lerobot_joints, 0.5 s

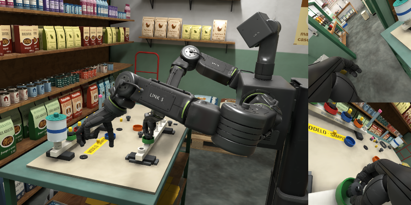R joints 113 9 -130 105 78 -77 140, 500 -69 103, -1 1 -100, 70 -71 -1, 19, tips 10 22 104, 20 54 105, 4 53 105, -9 35 47, -18 35 43. L joints 127 76 -117 104 77 -68 41, 528 410 265, 0 0 -100, -98 -21 0, 69, tips 13 2 105, 20 -80 105, 5 -80 105, -8 -33 55, -18 -33 50. Torso joints 751. Base. Camera 207 1061 598, 23 -93 -28, -97 -25 5
{"right_j1.pos": 113.4, "right_j2.pos": 9.3, "right_j3.pos": -130.0, "right_j4.pos": 104.9, "right_j5.pos": 78.4, "right_j6.pos": -76.9, "right_j7.pos": 139.8, "right_grip.pos": 23, "right_thumb_x.pos": 10.4, "right_thumb_y.pos": 22.1, "right_thumb_z.pos": 104.2, "right_index_x.pos": 19.7, "right_index_y.pos": 53.9, "right_index_z.pos": 104.8, "right_middle_x.pos": 4.3, "right_middle_y.pos": 52.7, "right_middle_z.pos": 104.5, "right_ring_x.pos": -8.7, "right_ring_y.pos": 35.2, "right_ring_z.pos": 47.4, "right_little_x.pos": -18.3, "right_little_y.pos": 35.2, "right_little_z.pos": 42.9, "left_j1.pos": 127.5, "left_j2.pos": 76.1, "left_j3.pos": -117.2, "left_j4.pos": 103.6, "left_j5.pos": 76.9, "left_j6.pos": -67.9, "left_j7.pos": 41.2, "left_grip.pos": 86, "left_thumb_x.pos": 13.1, "left_thumb_y.pos": 1.8, "left_thumb_z.pos": 104.5, "left_index_x.pos": 20.1, "left_index_y.pos": -80.1, "left_index_z.pos": 105.2, "left_middle_x.pos": 5.1, "left_middle_y.pos": -79.8, "left_middle_z.pos": 105.3, "left_ring_x.pos": -8.0, "left_ring_y.pos": -33.4, "left_ring_z.pos": 55.5, "left_little_x.pos": -17.7, "left_little_y.pos": -32.6, "left_little_z.pos": 49.9, "t1.pos": 751.2, "forward.pos": 0.0, "left.pos": 0.0, "turn_left.pos": 0.0}

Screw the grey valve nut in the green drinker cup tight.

{"right_j1.pos": 115.9, "right_j2.pos": -4.0, "right_j3.pos": -138.9, "right_j4.pos": 86.8, "right_j5.pos": 110.7, "right_j6.pos": -80.5, "right_j7.pos": 156.6, "right_grip.pos": 5, "right_thumb_x.pos": 17.4, "right_thumb_y.pos": 44.1, "right_thumb_z.pos": 97.2, "right_index_x.pos": 18.1, "right_index_y.pos": 42.8, "right_index_z.pos": 101.0, "right_middle_x.pos": 4.3, "right_middle_y.pos": 43.9, "right_middle_z.pos": 100.5, "right_ring_x.pos": -8.7, "right_ring_y.pos": 36.2, "right_ring_z.pos": 46.3, "right_little_x.pos": -18.0, "right_little_y.pos": 35.2, "right_little_z.pos": 42.7, "left_j1.pos": 127.4, "left_j2.pos": 75.9, "left_j3.pos": -117.2, "left_j4.pos": 103.6, "left_j5.pos": 76.9, "left_j6.pos": -67.9, "left_j7.pos": 41.5, "left_grip.pos": 86, "left_thumb_x.pos": 13.1, "left_thumb_y.pos": 1.1, "left_thumb_z.pos": 104.5, "left_index_x.pos": 20.0, "left_index_y.pos": -79.6, "left_index_z.pos": 105.1, "left_middle_x.pos": 5.1, "left_middle_y.pos": -79.8, "left_middle_z.pos": 105.3, "left_ring_x.pos": -8.1, "left_ring_y.pos": -34.1, "left_ring_z.pos": 54.8, "left_little_x.pos": -17.5, "left_little_y.pos": -32.6, "left_little_z.pos": 50.0, "t1.pos": 751.3, "forward.pos": 0.1, "left.pos": 0.0, "turn_left.pos": 0.0}
